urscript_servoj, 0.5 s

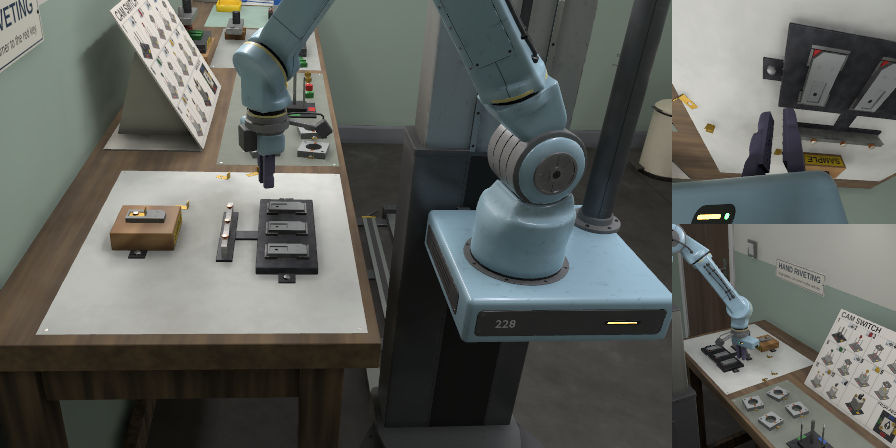R joints 82 27 -28 122 10 42 -66, -45 -401 51, 0 1 -100, 94 35 0, 12. Torso joints 477. Camera 950 -388 510, -87 9 -48, 8 100 5
servoj([1.4328, 0.4742, -0.4952, 2.1232, 0.1807, 0.7357, -1.1580])
rq_move(212)
set_torso([0.477])

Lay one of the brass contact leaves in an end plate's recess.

servoj([1.6406, 0.5425, -0.3697, 1.9534, 0.0713, 0.8176, -1.5626])
